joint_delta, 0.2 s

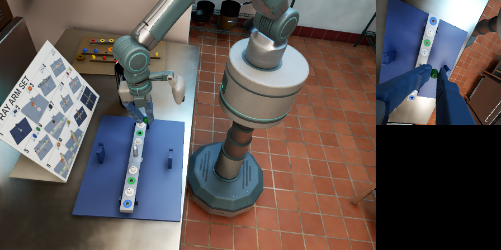R joints -47 41 88 6 59 -56, 414 441 1096, -16 -3 -99, -97 -16 16, 16. Torso joints 342. Base. Camera 266 1017 1777, 2 -65 -76, -98 -15 10

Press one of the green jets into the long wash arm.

R471559395501538537495
